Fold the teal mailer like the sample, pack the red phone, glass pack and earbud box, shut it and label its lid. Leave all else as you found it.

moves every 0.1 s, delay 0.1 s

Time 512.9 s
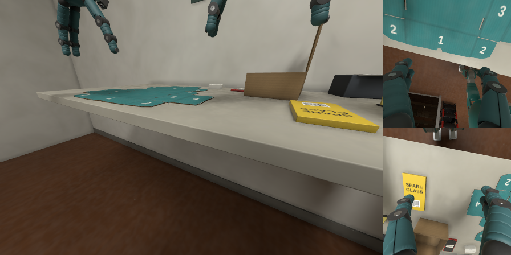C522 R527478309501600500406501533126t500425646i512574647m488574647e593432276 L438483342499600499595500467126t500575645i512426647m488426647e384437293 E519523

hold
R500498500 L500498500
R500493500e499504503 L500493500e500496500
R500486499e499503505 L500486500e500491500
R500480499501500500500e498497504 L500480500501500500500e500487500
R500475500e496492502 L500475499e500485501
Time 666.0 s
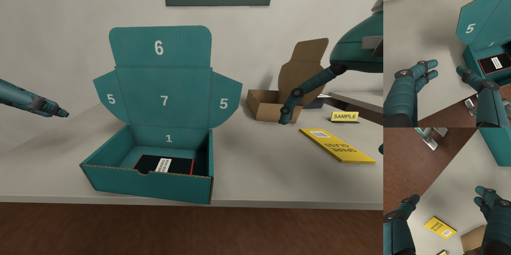C530 R561525295496600500429497571108t500437646i512562647m488562647e625466254 L426524315529574560590500456035t500527646i512474647m488475647e367499221 E500530

R545505532501483499500e506496492
R545506532501482499500e503497495
R545506531501482499500
R545505531501483499500
R545507531501483499500
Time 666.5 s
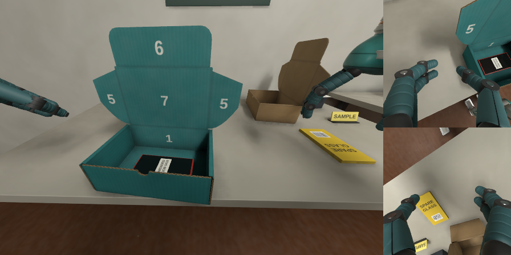C530 R586528313496600500411497545108t500437646i512562647m488562647e628465250 L426524315529574560590500456035t500527646i512474647m488475647e367499221 E500530

R544506531501483499500
R543505531501483499500
R541505529501484499500
R532504522501487499500
R520502514501492499500
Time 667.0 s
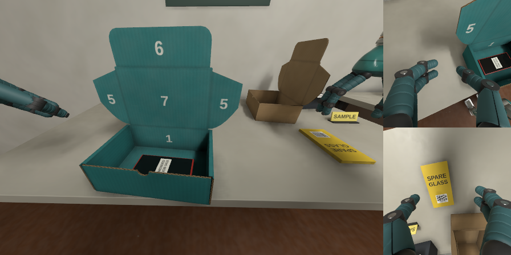C530 R610531329497600499401497515108t500437646i512562647m488562647e624469256 L426525315529574560590500456035t500527646i512474647m488475647e367499221 E500530

R510501507501496499500
hold
hold
hold
R501509500
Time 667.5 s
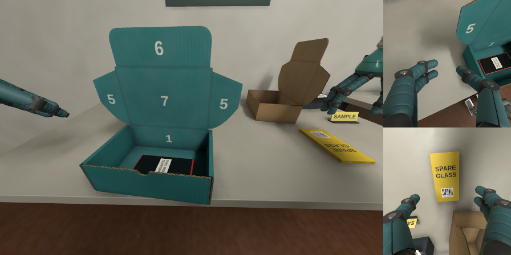C530 R615532333498600500400498507108t500437646i512562647m488562647e622470258 L426525315529574560590500456035t500527646i512474647m488475647e367499221 E500530

R501520500500499500500
R501533499500498500500
R501539499e498515501
R501540499500499500500
R500535500
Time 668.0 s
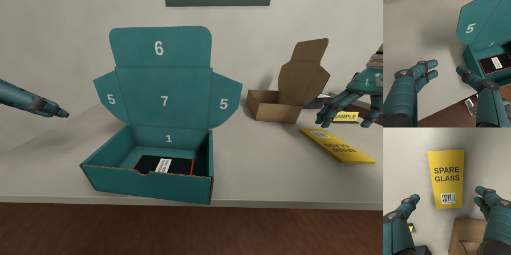C530 R616545333498600500400498506108t500437646i512562647m488562647e621475258 L426525315529574560590500456035t500527646i512474647m488475647e367499221 E500530

R500528500
R500520500
R500513499
R500508500
R500504500
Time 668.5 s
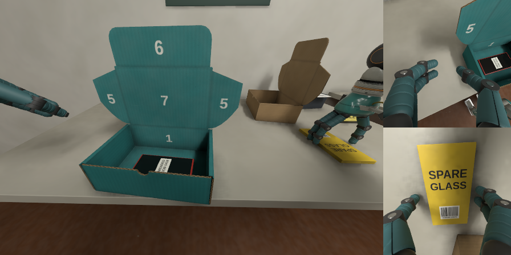C530 R616558332497600500400497505108t500437646i512562647m488562647e619482259 L426524315529574560590500456035t500527646i512474647m488475647e367499221 E500530

hold
hold
R500499500t500506500i500496500m500495500
R500497500500500500500
Ri500496500
Ri500495500m500495500
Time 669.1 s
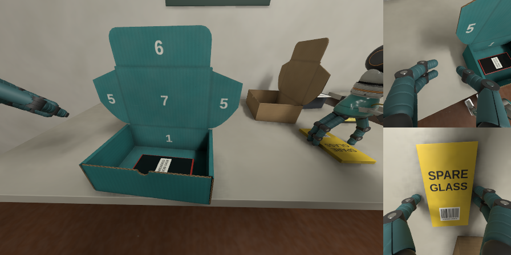C530 R616558332498600500400498505101t500440646i512559647m488559647e619482260 L426524315529574560590500456035t500527646i512474647m488475647e367499221 E500530

Rt500501500m500495500
Rt500502500i500495500m500495500
R500501500t500503500i500495500m500495500
R500503500t500503500i500495500m500495500
Rt500503500i500495500m500495500
Rt500504500i500495500m500495500
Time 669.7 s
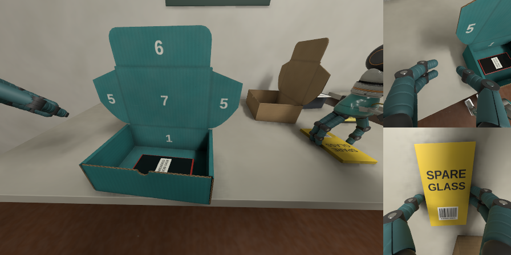C530 R616559332498600500400498505090t500445646i512552647m488551647e619482260 L426524315529574560590500456035t500527646i512474647m488475647e367499221 E500530

Rt500504500i500495500m500495500
Rt500499500i500499500m500499500
Rt500505500i500497500m500496500
Rt500511500i500493500m500493500
Rt500516500i500489500m500489500
hold
Rt500515500i500487500m500487500
Rt500515500
L500499500
L500494500
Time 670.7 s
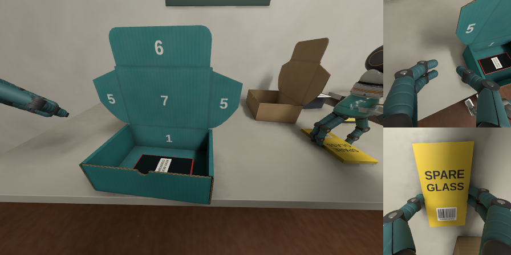C530 R616559332498600500400498505082t500448645i512547647m488546647e619482260 L426524315529574560590500456035t500527646i512474647m488475647e367499221 E500530

R500499500 L500488501
R500495500 L499480501
R500491500 L499475501
R500483500 L499478501
R499477499 L499485501
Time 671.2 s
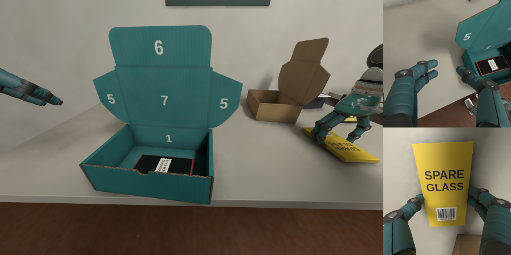C530 R616557332498600500400498505082t500447645i512546647m488546647e619481259 L425516315529574560590500456035t500527646i512474647m488475647e366495223 E500530

R495471496500502500500 L499492500
R489471490500505500500
R478476481500509500500e515482485
R468484472500513500500
R462488466499516500500
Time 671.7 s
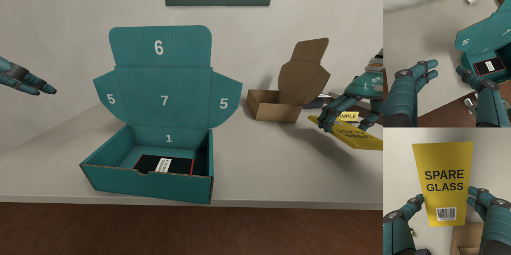C530 R610543328498600501401498513082t500447645i512546647m488546647e625473254 L425512315529574560590500456035t500527646i512474647m488475647e365493224 E500530

R459489464499518501500
R458490463500518501500
R459491463500517501500
R459491464499517501500
R458490464499518501500
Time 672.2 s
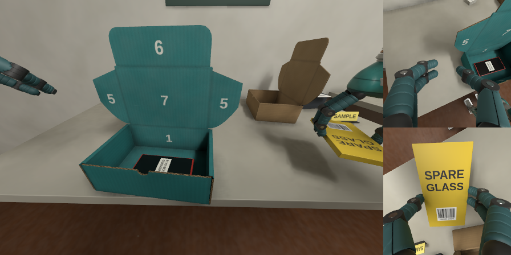C530 R589537309499600502410498543082t500448645i512546647m488546647e631468246 L425512315529574560590500456035t500527646i512474647m488475647e365493224 E500530

R458490465499518500500
R458491468499518500500e495498509
R454493478500518501500
R450494489500518501500
R447495500499517501500
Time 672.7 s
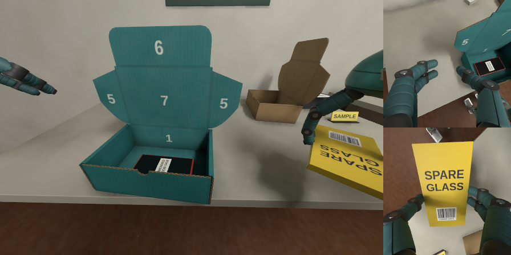C530 R565532292499600502429498570081t500448645i512546647m488546647e628468250 L425512315529574560590500456035t500527646i512474647m488475647e365493224 E500530

R446496506499517500500
R445497509500518500500
R445497509500518501500
R444496509500518501500 L500500500
R445497509500517500500
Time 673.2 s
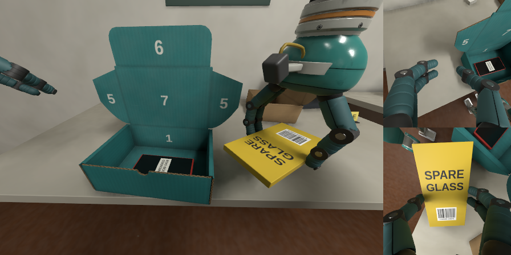C530 R536530294499600502455498589081t500448645i512546647m488546647e608475271 L425512315529575560590500456035t500527646i512474647m488475647e365493224 E500530

R445497509500517500500
R445496508500518501500e447499521
R445496508501518501500
R445497509501517500500
R446497509500516500500
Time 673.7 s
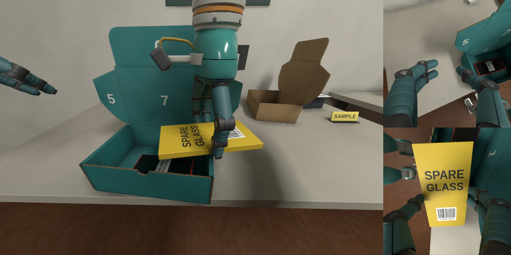C530 R505528299500600502487498599081t500448645i512546647m488546647e579477284 L425512315529575560590500456035t500527646i512474647m488475647e365493224 E500530

R450497508500516501500
R462497506501512501500
R475498504501508500500
R488499502
R497499500500501501500
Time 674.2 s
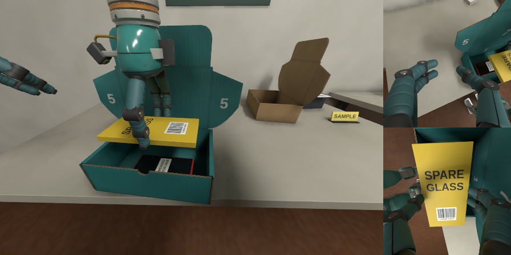C530 R482527303501600502512498599081t500448645i512546647m488546647e555476287 L425512315529574560590500456035t500527646i512474647m488475647e365493224 E500530

R500500500
hold
R500501501
R500507504
R499515508
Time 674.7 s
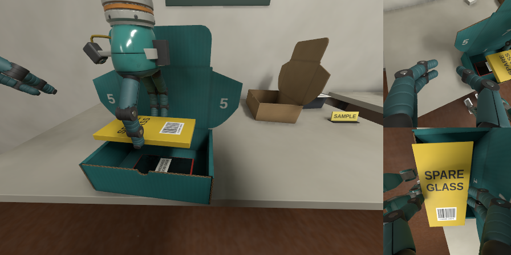C530 R481527304500600502513498599081t500448645i512546647m488546647e554476287 L425512315529574560590500456035t500527646i512474647m488475647e365493224 E500530

R499524507
R499531506
R500535503
R500535501501500500500e499514496
R500533500e498513496
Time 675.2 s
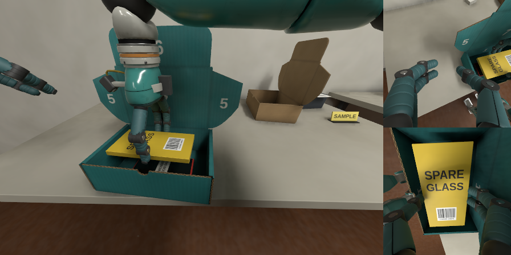C530 R481541307500600501513499599081t500448645i512546647m488546647e553483285 L425512315529574560590500456035t500527646i512474647m488475647e365493224 E500530

R500529500e498514496
R500523499
R501516500
R500510500
R500506500
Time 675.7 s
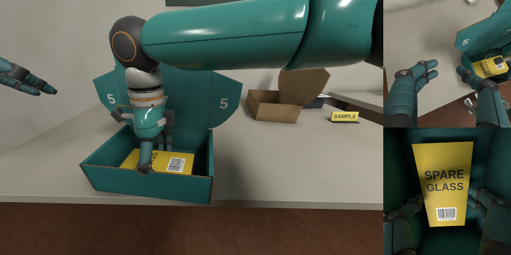C530 R481555307500600502513498599081t500448645i512546647m488546647e552490283 L425512315529574560590500456035t500527646i512474647m488475647e365493224 E500530

R500504500
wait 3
R500502500t500512500i500492499m500492499
R500501500t500504500i500497500m500497500
R500500500t500499500i500501500m500501500
R500499500t500498500i500502500m500502500
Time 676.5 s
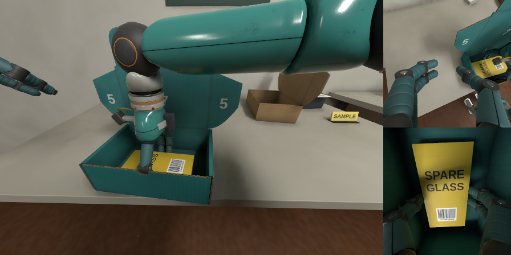C530 R481556307500600502513498599084t500447645i512548647m488547647e552490283 L425512315529575560590500456035t500527646i512474647m488475647e365493224 E500530

Rt500497500i500503500m500503500
R500499500t500496500i500504500m500504500
R500496500t500492500i500509500m500510500
R500492500t500495500m500508500
R500482500t500498500
R500471500t500501500
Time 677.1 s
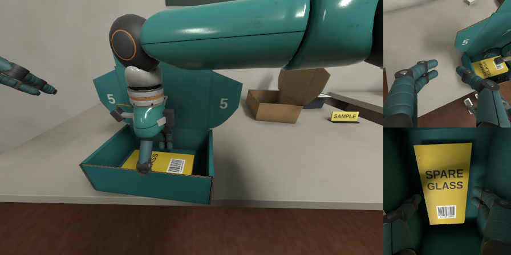C530 R481553307500600502513498599100t500439645i512557647m488557647e553489283 L425512315529574560590500456035t500527646i512474647m488475647e365493224 E500530

R500460499
R500454498t500501500
R499456494e500475506
R498464490
R499480493
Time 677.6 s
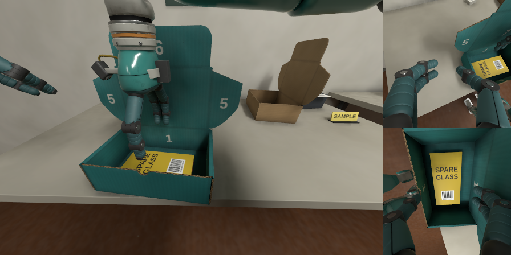C530 R481531305500600503513497599100t500441645i512558647m488557647e554479286 L425512315529574560590500456035t500527646i512474647m488475647e365493224 E500530

hold
hold
hold
R508500496500504500500t500501500
R518499490501508501500t500507501i500495501m500495501
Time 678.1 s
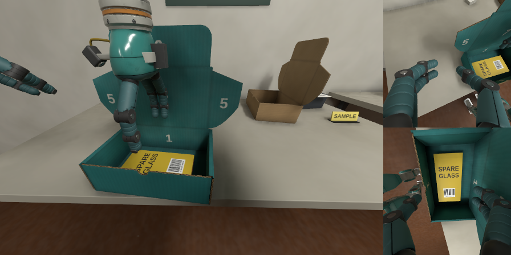C530 R481528303500600502514498599100t500441645i512558647m488557647e554476287 L425512315529574560590500456035t500527646i512474647m488475647e365493224 E500530

R532499484503514502500t500502500i500498500m500498500
R543499478504520503500t500508501i500494501m500494501
R549498475505522503500t500498500i500501500m500501500
R550498475505523503500t500506500i500495500m500495500
R550498478504523503500t500497499i500502499m500502499
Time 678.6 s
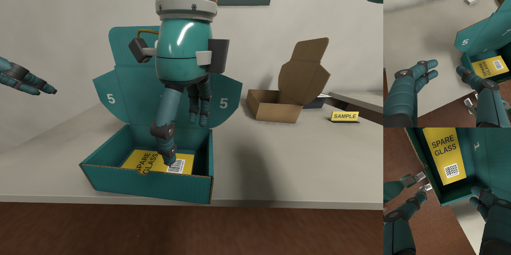C530 R501527293497599510545492589091t500446646i512554647m488554647e574479285 L425512315529574560590500456035t500527646i512474647m488475647e365493224 E500530

R550498483504523503500e549499483
R551498496504523502500
R552499508504523502500t500498500m500502500
R552500516504523503500
R553499520505523503500
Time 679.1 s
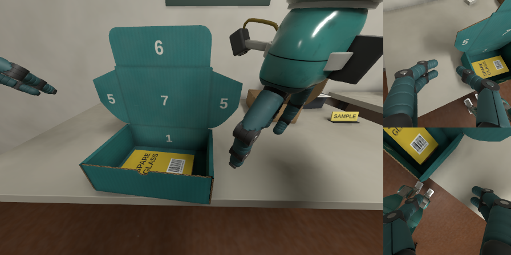C530 R529526290498598520579489561094t500444645i512555646m488555646e602480274 L425512315529574560590500456035t500527646i512474647m488475647e365493224 E500530

R552498521505523503500
R552498521505523503500
R552499521505523503500
R553499521505523503500
R552499521505524503500e523485470
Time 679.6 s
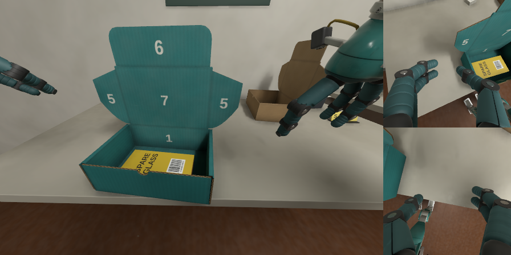C530 R555525300502596528597491524095t500443645i512555646m488556647e624475255 L425512315529574560590500456035t500527646i512474647m488475647e365493224 E500530

R551499520505523503500
R550498520505522502500
R548498519505521502500
R537499515504516502500
R525500510503511501500
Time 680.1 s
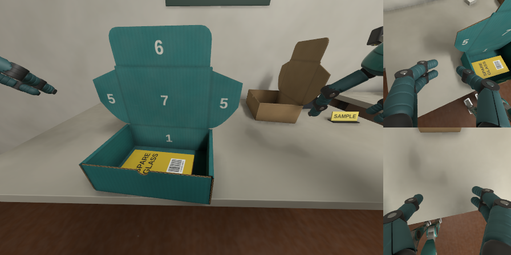C530 R586524312511593535598497478095t500443645i512555646m488556647e633469241 L425512315529574560590500456035t500527646i512474647m488475647e365493224 E500530

R512500505501506500500
hold
hold
hold
B501500501
B504500508
